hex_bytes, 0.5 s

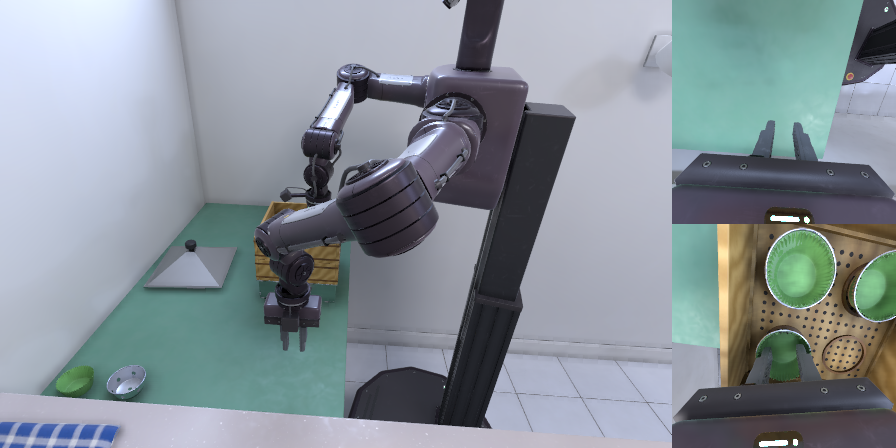R -36 544 905, -2 100 3, -19 -3 98, 34. L -70 610 582, 0 100 0, 100 0 -6, 25. Base. Camera 715, 2 47 88, 100 -3 0

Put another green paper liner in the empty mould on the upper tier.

8018078437FD7F8802C8D800800800800800800C5B800800800
